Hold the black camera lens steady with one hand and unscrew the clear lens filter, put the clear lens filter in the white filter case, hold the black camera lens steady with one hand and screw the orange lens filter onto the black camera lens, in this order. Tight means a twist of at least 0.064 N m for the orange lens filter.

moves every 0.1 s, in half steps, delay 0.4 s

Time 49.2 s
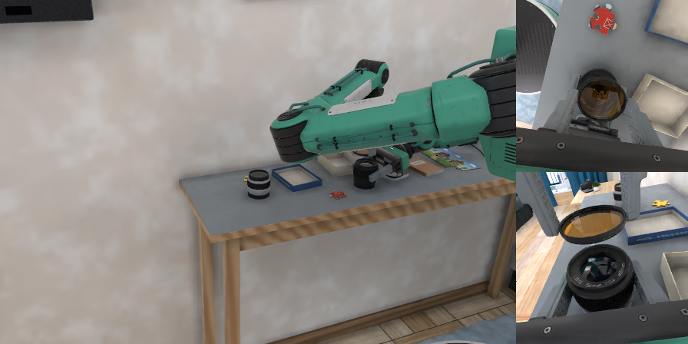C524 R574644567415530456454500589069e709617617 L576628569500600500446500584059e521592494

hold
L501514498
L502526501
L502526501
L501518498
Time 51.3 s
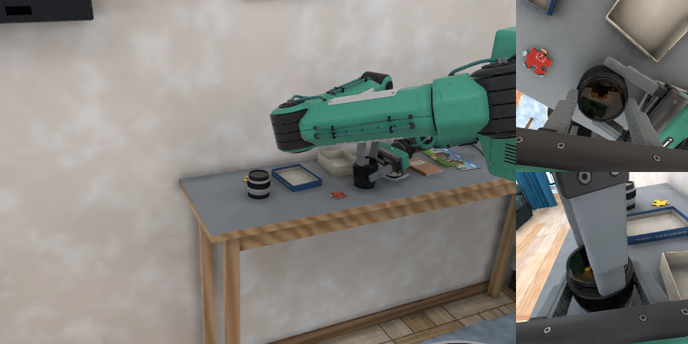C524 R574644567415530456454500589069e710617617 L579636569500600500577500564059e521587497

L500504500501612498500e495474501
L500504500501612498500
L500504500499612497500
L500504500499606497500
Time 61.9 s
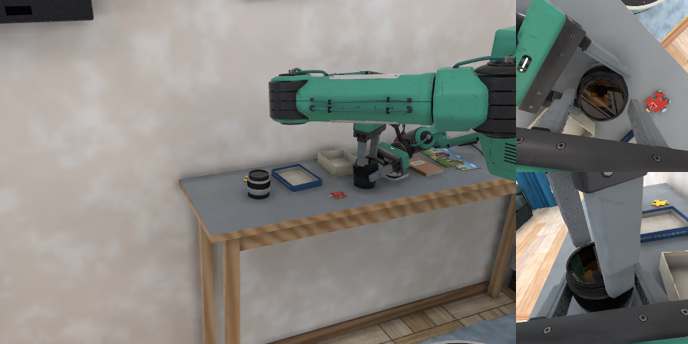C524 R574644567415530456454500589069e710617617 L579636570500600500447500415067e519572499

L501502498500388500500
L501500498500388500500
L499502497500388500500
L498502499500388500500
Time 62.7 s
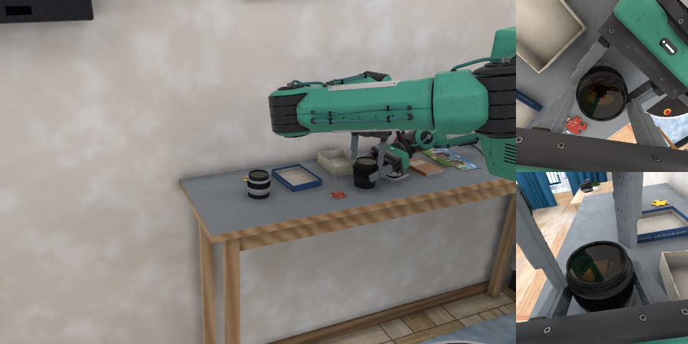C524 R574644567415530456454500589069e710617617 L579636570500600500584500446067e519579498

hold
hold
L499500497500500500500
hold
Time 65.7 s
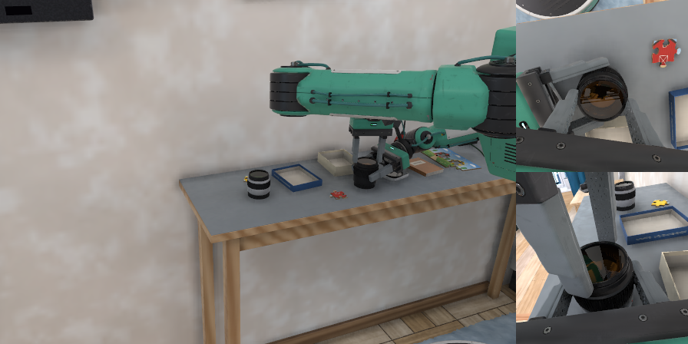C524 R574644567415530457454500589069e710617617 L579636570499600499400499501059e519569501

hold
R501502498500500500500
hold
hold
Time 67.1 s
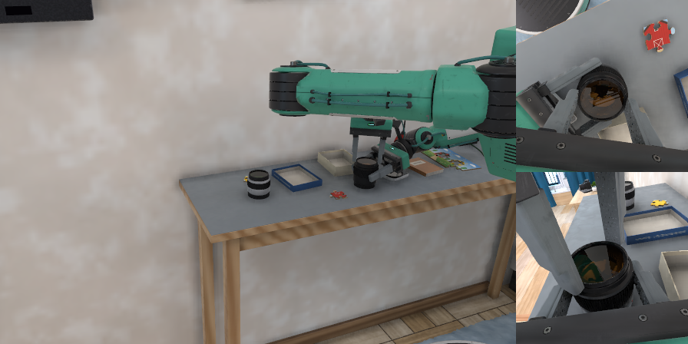C524 R574644567415530457455500589069e710617617 L579636570500600500402500520059e519568501

R518498506501498498500 L501480498
R534494513 L501460498
R548486522 L502442497
R557478525 L501428494
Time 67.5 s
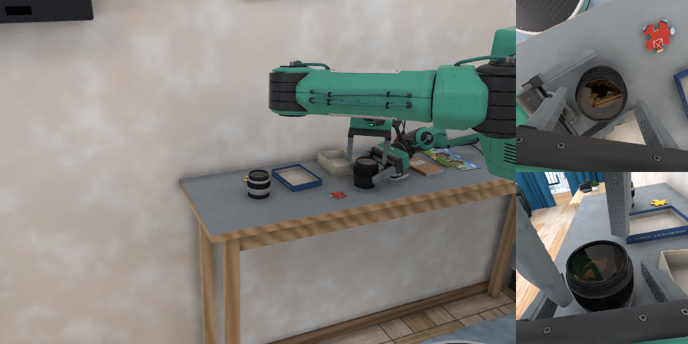C524 R574645567415530457455500589095e710617617 L578636570500600499402500520085e519568500

R562468528 L500420484
R561460527 L500418477
R551456524 L501426475e491452483
R538460518 L501440475e493458484
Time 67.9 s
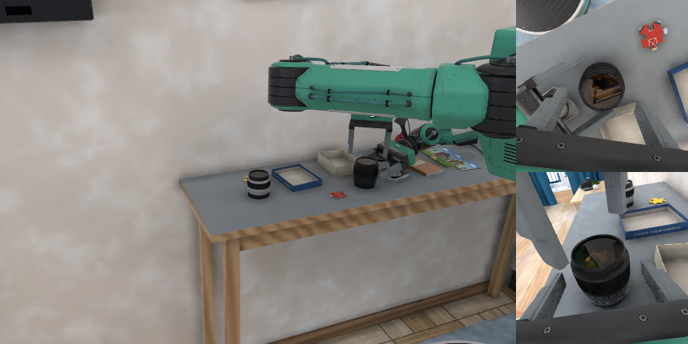C524 R579643570416531456454500589095e716613619 L579630570500600500402500520085e518564500

R528468512 L501456479e497464489
R518476509 L500468484e498476492
R510488503 L501482491
hold
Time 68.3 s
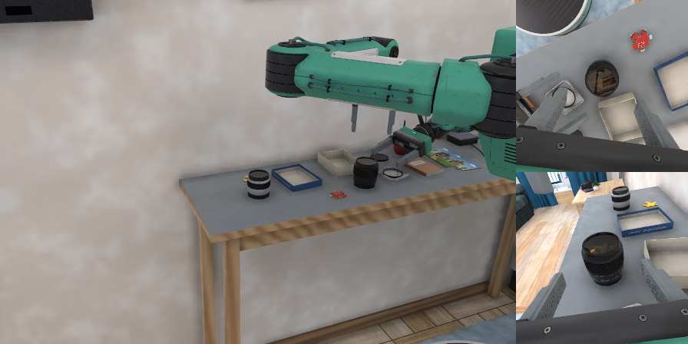C524 R593635577415531457454500589095e730604620 L579611566500600500402500520085e517556497

R501502498
hold
L499502497
hold
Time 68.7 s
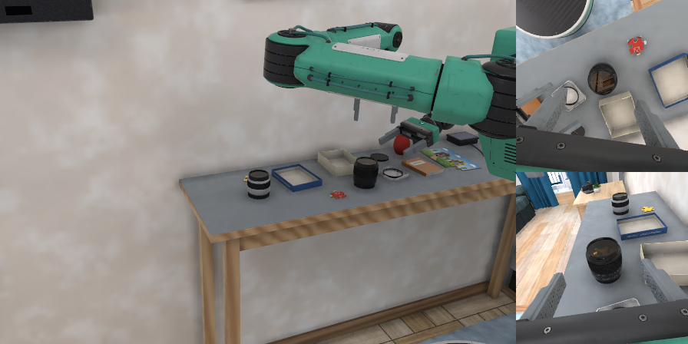C524 R597629579416531457454500589095e735600620 L579604563500600500402500520085e516551495

L498502496
hold
hold
L499502497
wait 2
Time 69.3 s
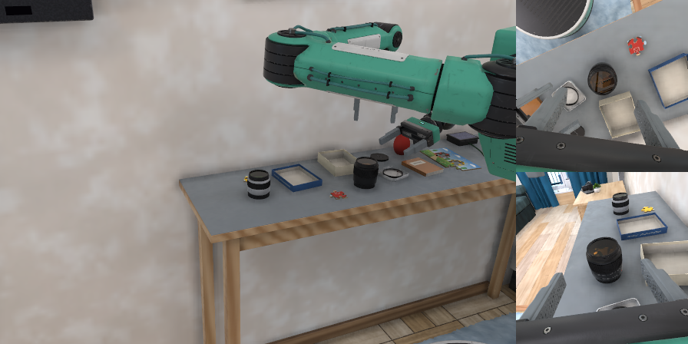C524 R597629579416531456454500589095e735600620 L579604563500600499402500520085e516551495

hold
hold
hold
hold
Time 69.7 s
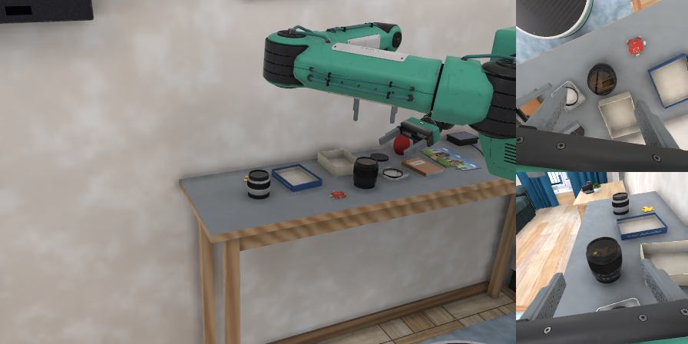C524 R597629579416531456454500589095e735600620 L579604563500600499402500520085e516551495

hold
hold
hold
hold
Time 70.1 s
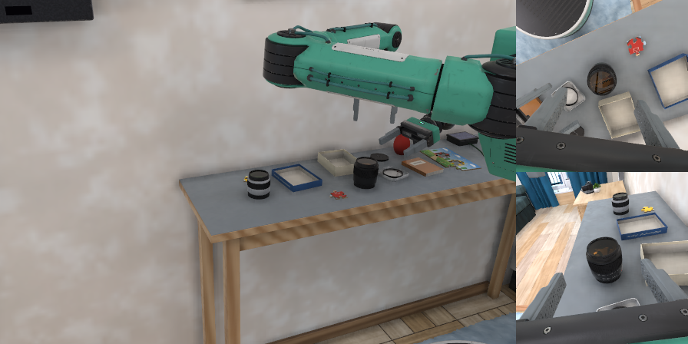C524 R597629579416531456454500589095e735600620 L579604563500600499402500520085e516551495

done
